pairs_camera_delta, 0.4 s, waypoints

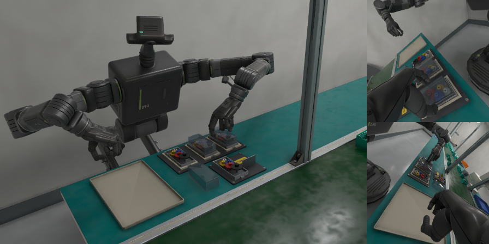R -228 115 1051, 7 90 43, 92 -22 32, 7, tips 18 31 107, 18 63 108, 6 43 74, -10 40 66, -21 39 60. L 150 38 1316, 7 90 43, 84 -28 46, 61, tips 15 -9 124, 23 -84 125, 6 -85 125, -10 -40 65, -22 -40 58. Base. Camera 661, -7 -90 -43

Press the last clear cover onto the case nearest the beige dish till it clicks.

R: position x=+0 y=+0 z=+0 grip=-1 thumb thumb_x=+0 thumb_y=+0 thumb_z=+0 index index_x=+0 index_y=-1 index_z=+0 middle middle_x=+0 middle_y=+0 middle_z=+0 ring ring_x=+0 ring_y=+0 ring_z=+0 little little_x=+0 little_y=+0 little_z=+0 | L: position x=-22 y=-1 z=-60 rotation rx=+0.0 ry=+0.5 rz=+0.2 grip=-1 thumb thumb_x=+0 thumb_y=+0 thumb_z=+0 index index_x=+0 index_y=+0 index_z=+0 middle middle_x=+0 middle_y=+0 middle_z=+0 ring ring_x=+0 ring_y=+0 ring_z=+1 little little_x=+1 little_y=+0 little_z=+1 | base forward=+0 left=+0 turn_left=+0.0
